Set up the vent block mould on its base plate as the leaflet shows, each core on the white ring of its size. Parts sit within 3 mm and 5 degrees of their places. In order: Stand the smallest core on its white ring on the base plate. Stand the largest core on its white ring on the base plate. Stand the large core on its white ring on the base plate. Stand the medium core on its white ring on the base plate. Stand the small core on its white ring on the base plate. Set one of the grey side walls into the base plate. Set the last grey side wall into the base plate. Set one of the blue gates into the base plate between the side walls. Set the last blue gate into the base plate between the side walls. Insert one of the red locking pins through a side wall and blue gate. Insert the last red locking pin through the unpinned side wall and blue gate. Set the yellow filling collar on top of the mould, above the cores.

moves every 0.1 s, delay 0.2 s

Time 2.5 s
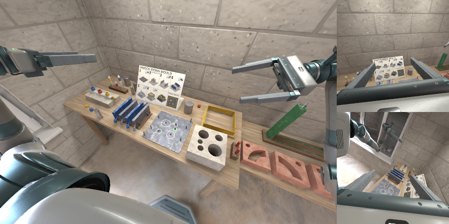C546 R559555337406530517509473596128e635596270 L423538360557523579582488444128e360603297 E521546

B501545480
B501552477
B502558473
B502563471
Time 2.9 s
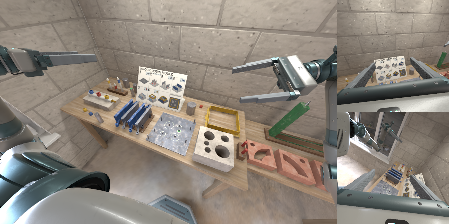C546 R559555337406531517509474596128e637596270 L423538360557524579582488444128e362603295 E521546

B503567469
B503570468
B503572467
B502573467
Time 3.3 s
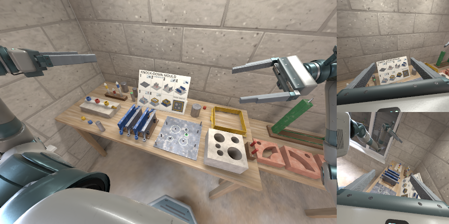C546 R560554337406531517509473596128e638596270 L423538360557523579582488444128e363603295 E521546

B503574466
B503573467
B503571468
B502567469
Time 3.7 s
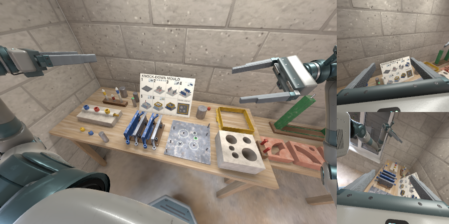C546 R560554337406531517509473596128e639596270 L423538360557523579582487444128e363603294 E521546

B502563471
B502558473
B502552476
B501546479
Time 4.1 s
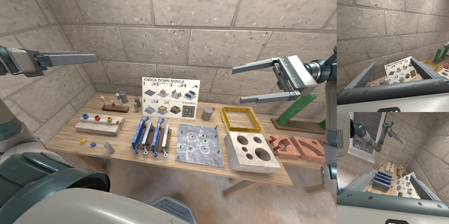C546 R560554337406531517509474596128e639596270 L423539360557523578582487444128e363603295 E521546

B501538482
B500531486
B500522490
B500514494
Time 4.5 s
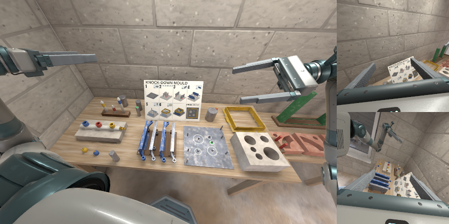C546 R560554337406531517509474596128e638596269 L423539360557523578582487444128e362603296 E521546

hold
hold
hold
hold
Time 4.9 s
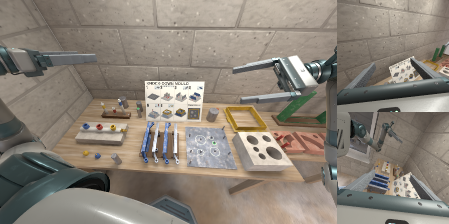C546 R560554337406531517509474596128e637596269 L424539360557523578582487444128e361603297 E521546

hold
hold
hold
hold
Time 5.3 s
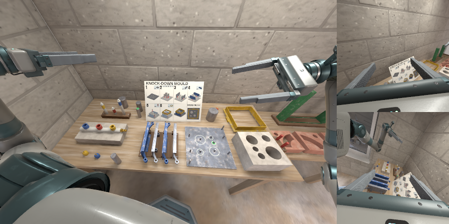C546 R559554337406531517509474596128e636596270 L423538360557523579582487444128e360603297 E521546

hold
hold
R500499499
R497499501
